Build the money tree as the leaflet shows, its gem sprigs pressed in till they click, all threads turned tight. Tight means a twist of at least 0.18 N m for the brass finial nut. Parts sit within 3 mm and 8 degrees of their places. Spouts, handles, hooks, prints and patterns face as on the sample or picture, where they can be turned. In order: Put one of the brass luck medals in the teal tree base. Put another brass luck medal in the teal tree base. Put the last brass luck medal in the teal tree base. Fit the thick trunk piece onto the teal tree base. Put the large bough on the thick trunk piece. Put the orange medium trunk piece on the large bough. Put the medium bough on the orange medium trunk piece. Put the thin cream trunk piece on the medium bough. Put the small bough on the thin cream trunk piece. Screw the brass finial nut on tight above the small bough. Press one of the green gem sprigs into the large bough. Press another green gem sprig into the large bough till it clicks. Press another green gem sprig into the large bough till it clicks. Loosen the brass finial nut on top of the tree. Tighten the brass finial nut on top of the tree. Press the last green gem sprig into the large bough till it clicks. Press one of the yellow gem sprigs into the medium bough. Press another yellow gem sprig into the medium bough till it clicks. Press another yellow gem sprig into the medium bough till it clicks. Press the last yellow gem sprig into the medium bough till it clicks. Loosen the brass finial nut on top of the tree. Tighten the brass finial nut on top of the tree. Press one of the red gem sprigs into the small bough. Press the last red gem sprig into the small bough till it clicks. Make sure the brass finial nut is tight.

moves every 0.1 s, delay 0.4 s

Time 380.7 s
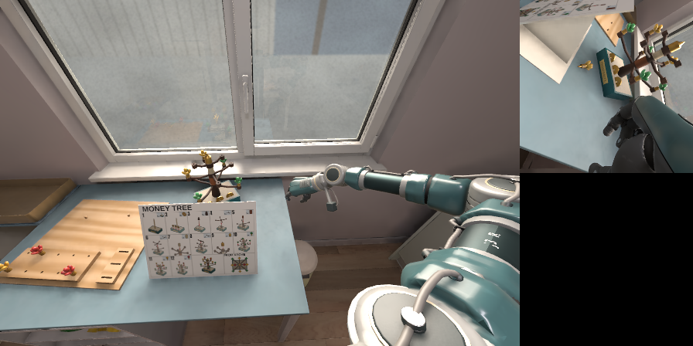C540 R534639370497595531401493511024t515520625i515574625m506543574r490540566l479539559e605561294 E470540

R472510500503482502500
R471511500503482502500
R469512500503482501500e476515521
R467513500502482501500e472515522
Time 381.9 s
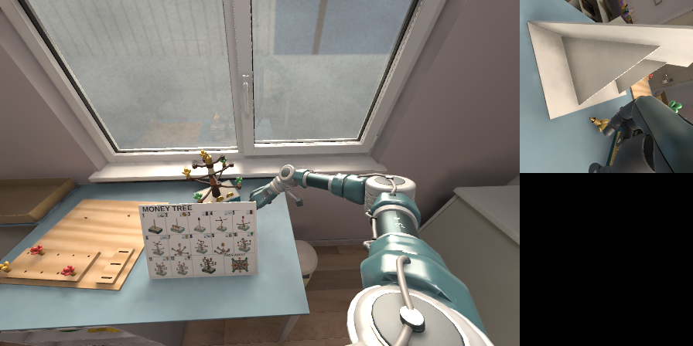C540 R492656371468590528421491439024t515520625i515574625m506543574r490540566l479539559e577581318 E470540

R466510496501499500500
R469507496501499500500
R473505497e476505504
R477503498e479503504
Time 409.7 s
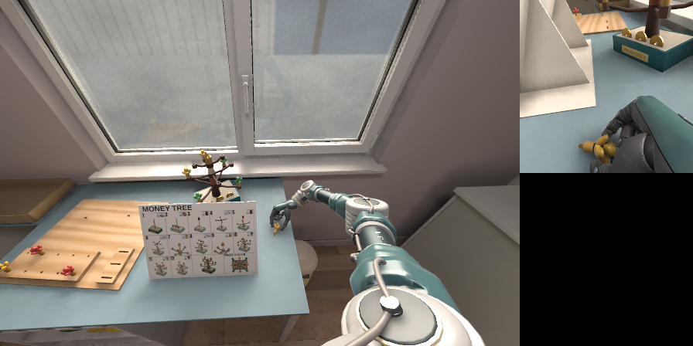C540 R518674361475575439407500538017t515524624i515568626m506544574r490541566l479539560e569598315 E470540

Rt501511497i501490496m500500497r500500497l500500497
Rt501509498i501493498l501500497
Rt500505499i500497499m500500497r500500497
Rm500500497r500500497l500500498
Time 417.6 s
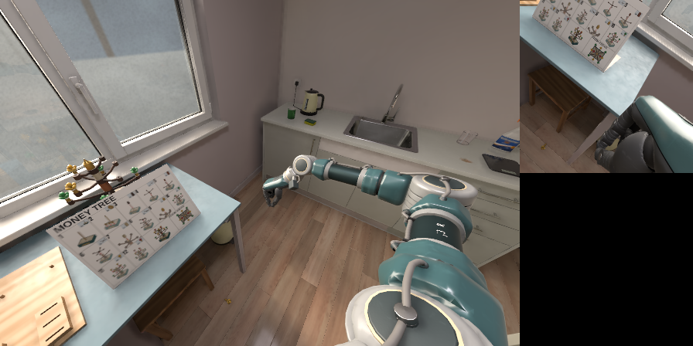C540 R509637364493598483407499537000t515539624i517551625m507544568r490541561l479540555e592572309 E470540

hold
hold
Ri501497499
hold
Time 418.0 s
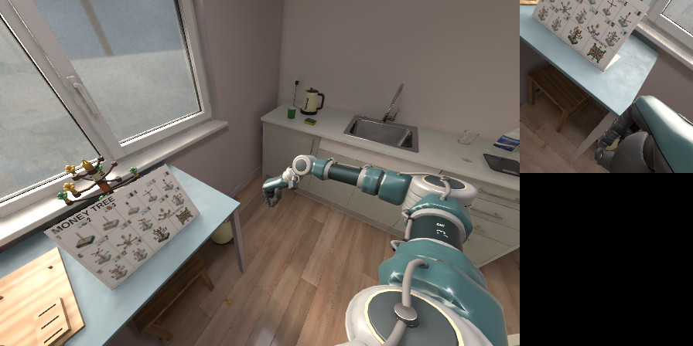C540 R509637363493598483407500537000t515539624i517551625m507544568r490541561l479540555e592572308 E470540

hold
R499500498
R499503498e500505500
R500507498e500509500
R500510499e500512500
R500513499e500514500
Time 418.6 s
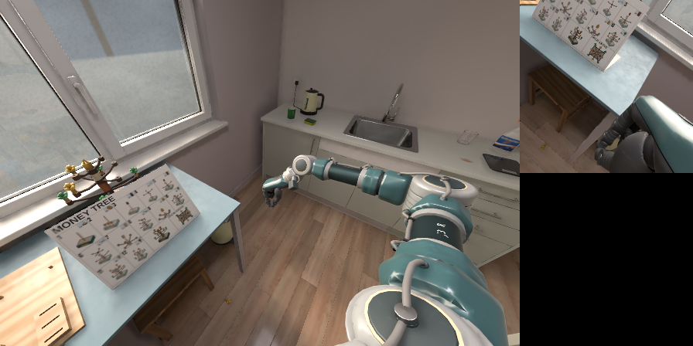C540 R509637363493598483407500537000t515539624i518551625m507544568r490541561l479540555e592572308 E470540

R499517498e500518500
R499520498e500521500
R499522498e500523500
R500524499e499524500
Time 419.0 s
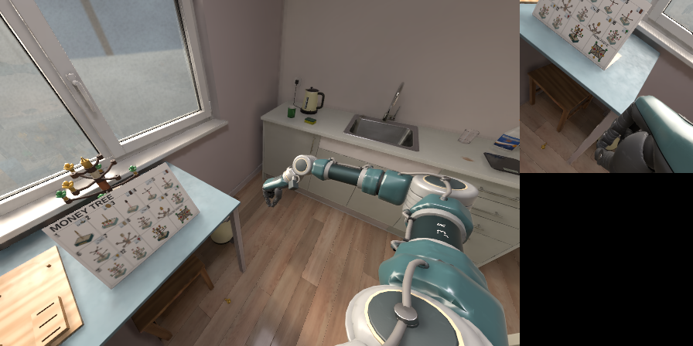C540 R509637363493598483407500537000t515539624i518551625m507544568r490541561l479540555e592572308 E470540

R500524499e499522500
R499520498e499519501
R499519498e500520500
R500519499e500521500
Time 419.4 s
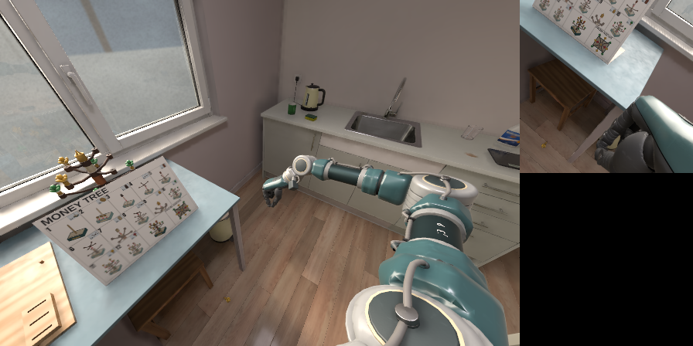C540 R509637363493598483407500537000t515539624i518551625m507544568r490541561l479540555e592572308 E470540

R500520499e500521500
R499520499e500522500
R499521498e500523500
R499521498e500523500
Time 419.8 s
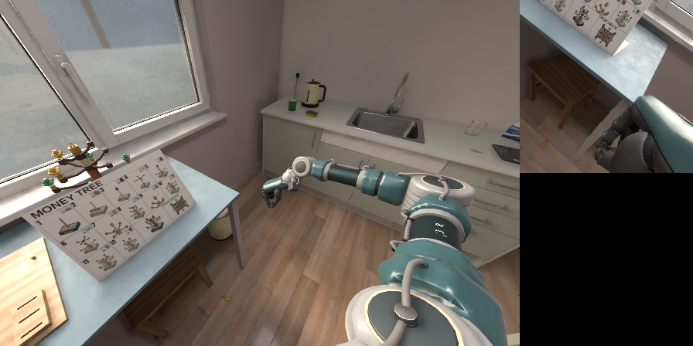C540 R509639363493598483407500537000t515539624i518551625m507544568r490541561l479540555e592573308 E470540

R500521498e500523500
R500522499e500523500
R500522499e500523500
R499522499e499524500
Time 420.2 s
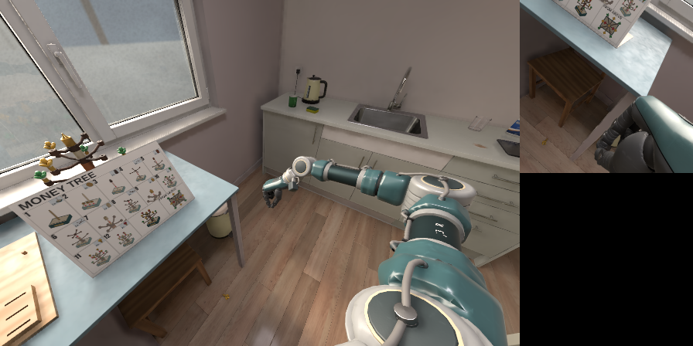C540 R509639363493598483407500537000t515539624i518551625m507544568r490541561l479540555e592573308 E470540

R499519498e500521500
R500520498e500520500
R500519499e500521500
R499519499e500521500
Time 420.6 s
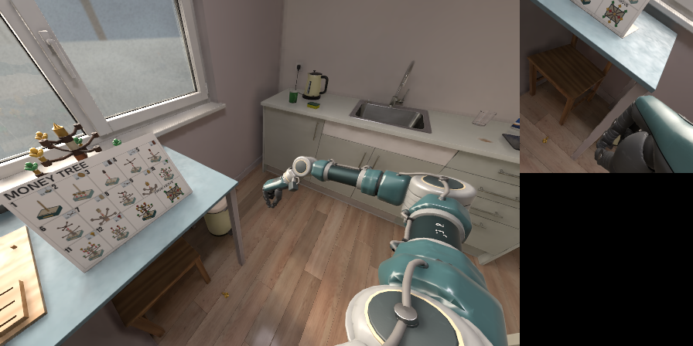C540 R509639363493598483407500537000t515539624i518551625m507544568r490541561l479540555e592572308 E470540

R499520499e500522500
R500522498e500523500
R500523498e500523500
R500522499e500523500
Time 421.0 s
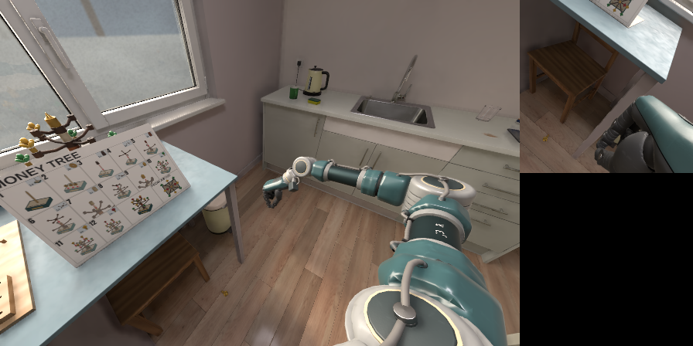C540 R509639363493598483407500537000t515539624i518551625m507544568r490541561l479540555e592573308 E470540

R499521499e499523500
R499518499e500519500
R499517498e500519500
R500518499e500520500
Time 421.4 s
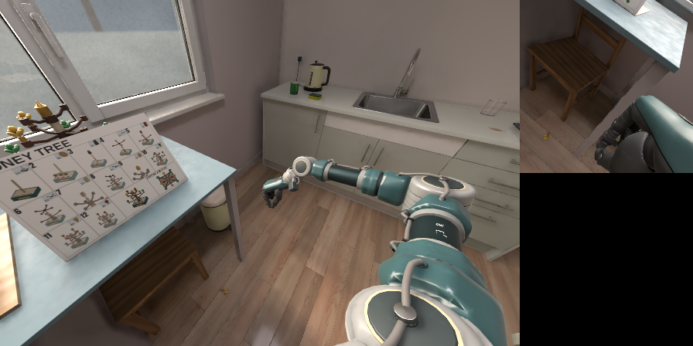C540 R509639363493598483407500537000t515539624i518551625m507544568r490541561l479540555e592573308 E470540

R500520499e500521500
R499520499e500522500
R499521498e500522500
R500520499e500522500
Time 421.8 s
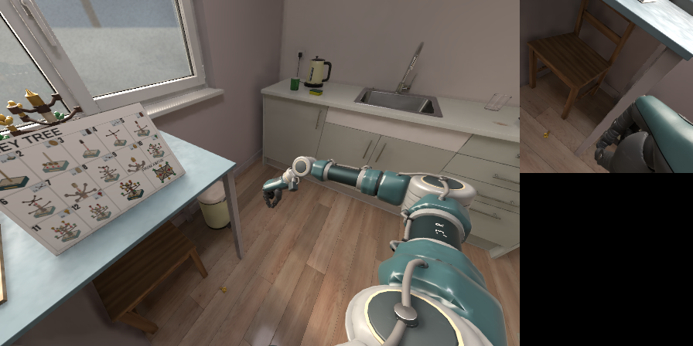C540 R509639363493598483407500537000t515539624i518551625m507544568r490541561l479540555e592573308 E470540

R500521499e500522500
R500522499e500523500
R500521499e500523500
R499519499e500522500
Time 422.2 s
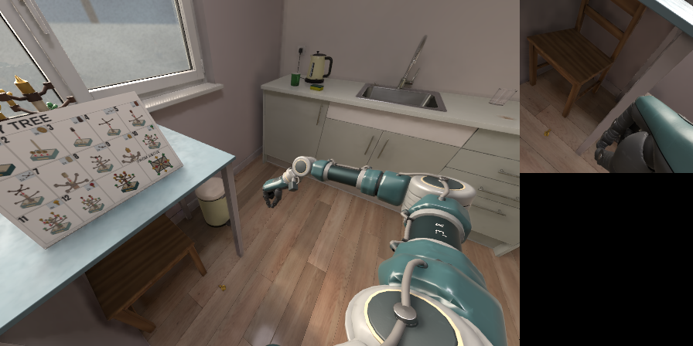C540 R509639363493598483407500537000t515539624i518551625m507544568r490541561l479540555e592573308 E470540

R499516499e500521500
R500513498e501518499
R500510498e500513500
R500507499e500507500
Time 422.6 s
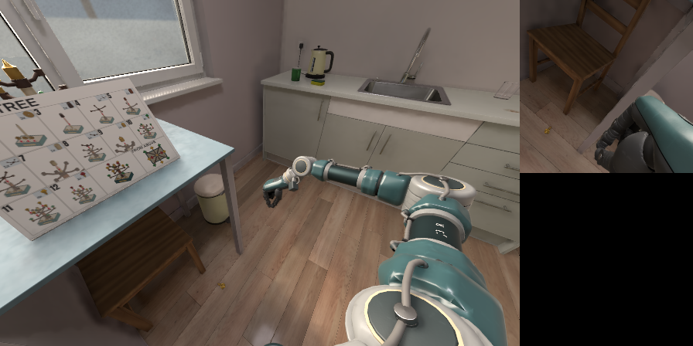C540 R509639363493598483407500537000t515539624i518551625m507544568r490541561l479540555e592573308 E470540

R499503499e499503501
Re500501500
hold
R500500499
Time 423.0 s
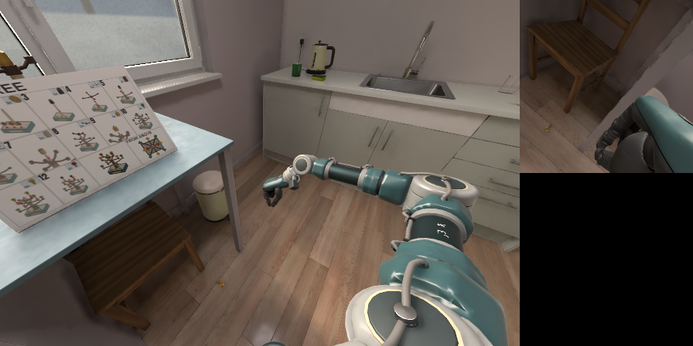C540 R509637363493598483407500537000t515539624i518551625m507544568r490541561l479540555e592572308 E470540

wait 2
R500501499
R499503499
R499506499e500509500
R500510499e500513500
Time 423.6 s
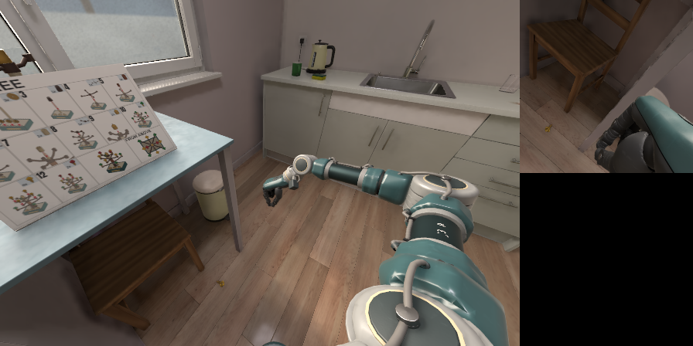C540 R509637363493598483407500537000t515539624i518551625m507544568r490541561l479540555e592572308 E470540

R500513499e500515500
R500516499e500517500
R499520498e500521500
R499522499e500523500
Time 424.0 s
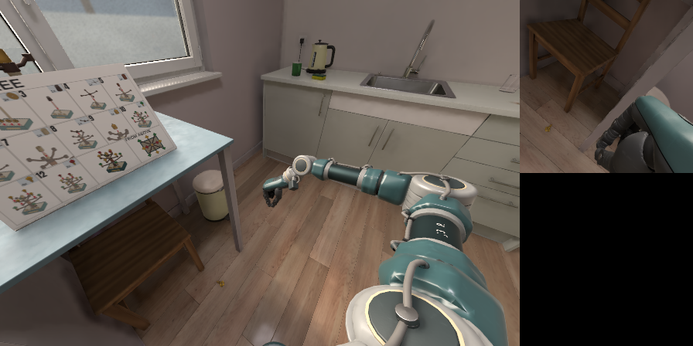C540 R509638363493598483407500537000t515539624i518551625m507544568r490541561l479540555e592573309 E470540

R500524499e499525500
R500525499e499523500
R500523499e499520501
R499519499t500504499e500520500
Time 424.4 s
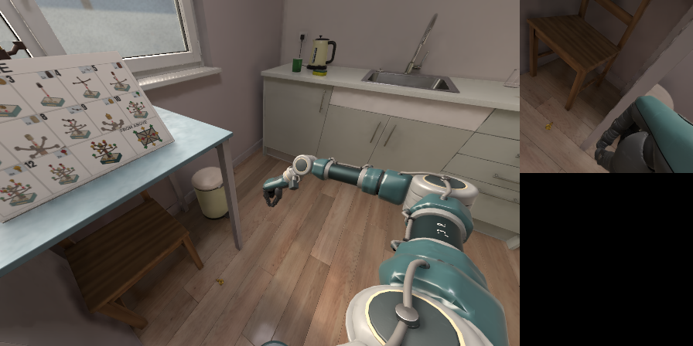C540 R509637363493598483407500537000t515539624i518551625m507544568r490541561l479540555e592573309 E470540

R500519499e500521500
R500520499e500521500
R500520500e500522500
R499520499e500523500
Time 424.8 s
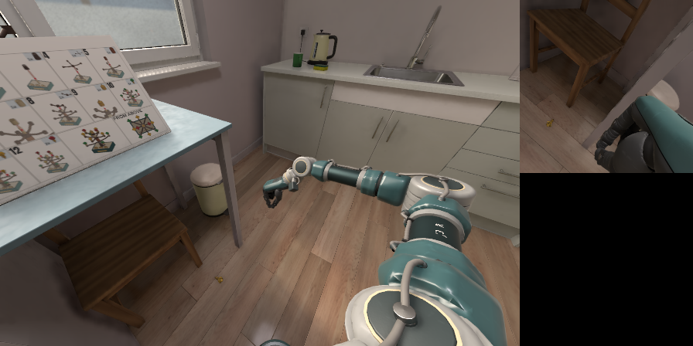C540 R509639363493598483407500537000t515539624i518551625m507544568r490541561l479540555e592574309 E470540

R499523499e500523500
R500523499e500523500
R500523499e500524500
R500521499t500503499e500523500
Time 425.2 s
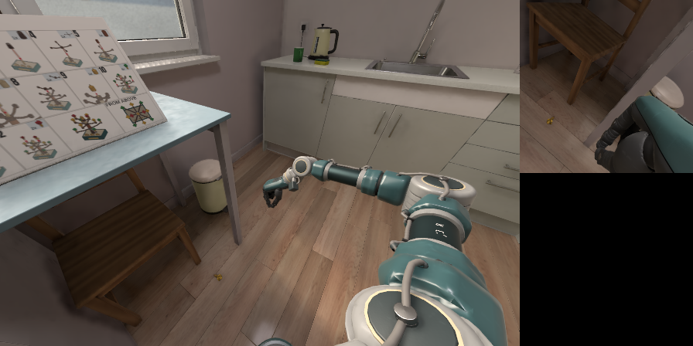C540 R509639363493598483407500537000t515539624i518551625m507544568r490541561l479540555e592573309 E470540

R499521499e500522500
R500521499e500523500
R500522499e500524500
R500521499e500523500
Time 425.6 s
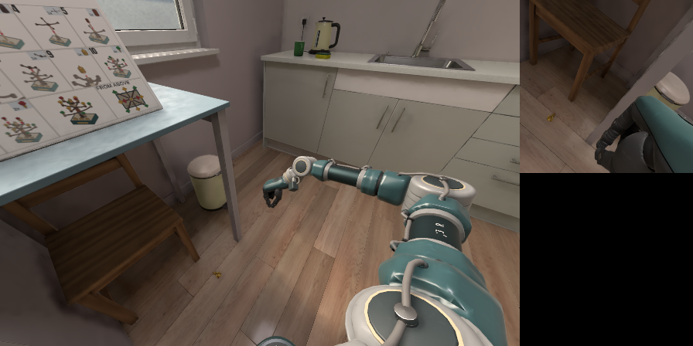C540 R509639363493598483407500537000t515539624i518551625m507544568r490541561l479540555e592573309 E470540

R499521499e500523500
R500522499e500523500
R500523499e500523500
R500522500e499523500
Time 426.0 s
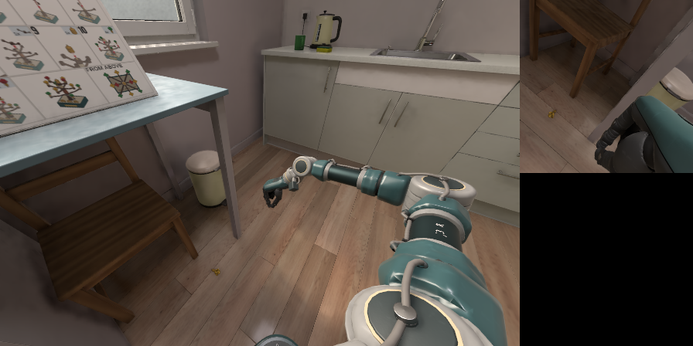C540 R509639363493598483407500537000t515539624i518551625m507544568r490541561l479540555e592573309 E470540

R499518500e499520500
R499515499e500516500
R500515499e500517500
R500517499e500518500
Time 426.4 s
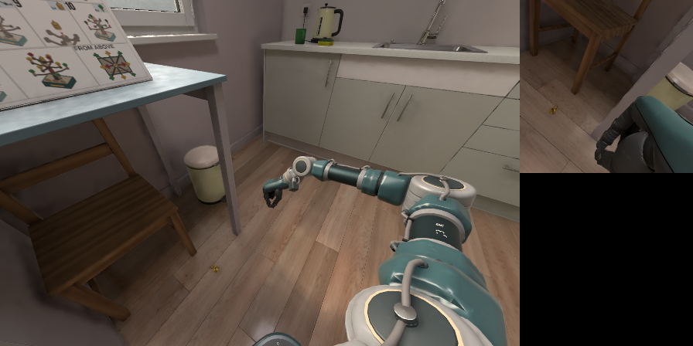C540 R509639363493598483407500537000t515539624i518551625m507544568r490541561l479540555e592574309 E470540

R500517499e500518500
R500518500e500519500
R500519500e500520500
R499519499e500520500
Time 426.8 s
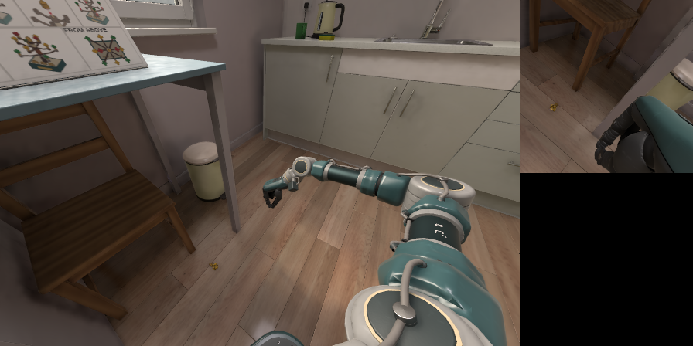C540 R509639363493598483407500537000t515539624i518551625m507544568r490541561l479540555e592573309 E470540

R500519499e500520500
R500519499e500520500
R500518499e500520500
R500518500e500520500
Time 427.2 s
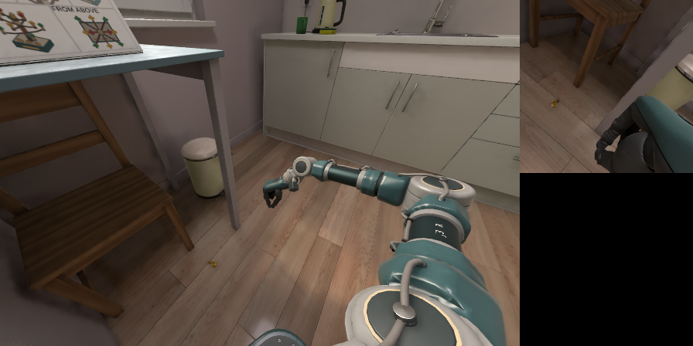C540 R509639364493598483407500537000t515539624i518551625m507544568r490541561l479540555e592573309 E470540

R500519500e500521500
R499520499e500522500
R499517499e500521500
R500513500e501518500
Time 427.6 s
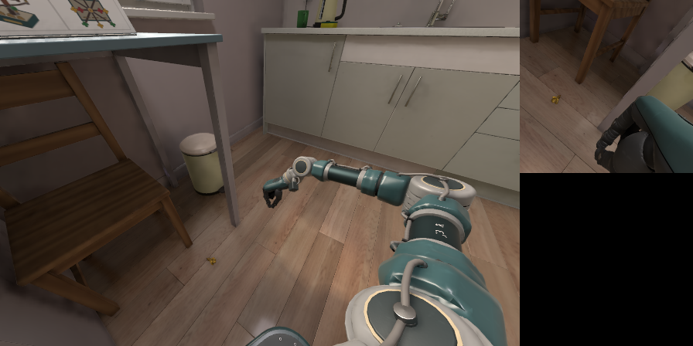C540 R509639363493598483407500537000t515539624i518551625m507544568r490541561l479540555e592573309 E470540

R500510500e500513500
R500507499e500509500
R500504499
R500502499
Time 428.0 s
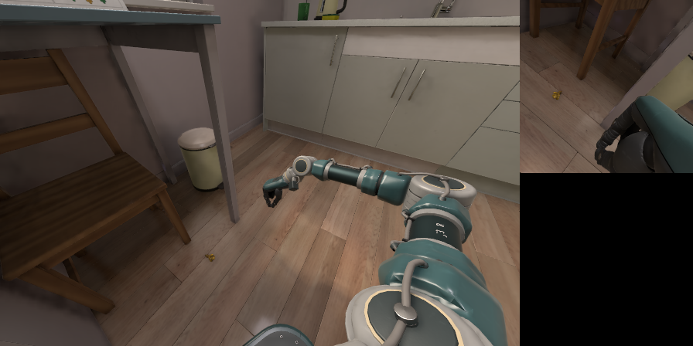C540 R509638363493598483407500537000t515539624i518551625m507544568r490541561l479540555e592572309 E470540

hold
hold
R492505498500505500500
R485511496499510500500t500498499i499502500m500500501r500500501l500500501
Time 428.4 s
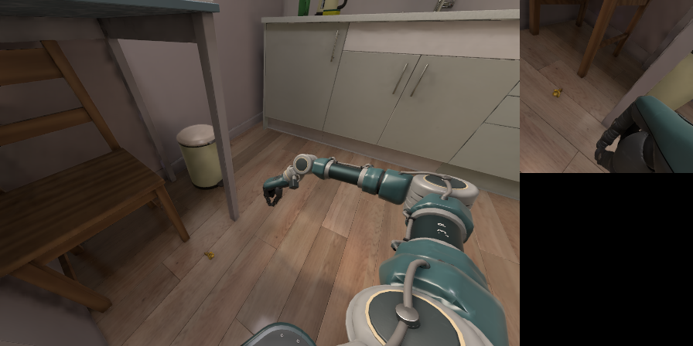C540 R510637363493598483407500537000t515539624i518551625m507544568r490541561l479540555e593572309 E470540

R480514494499512499500t500490500i498512501m500500504r500500502l500499502
R480514494499513499500t500485501i498519501m500500506r500499505l501498503
R480513494500513500500t500486501i498517500l501499503
R481513494500512500500t500492500r500500502
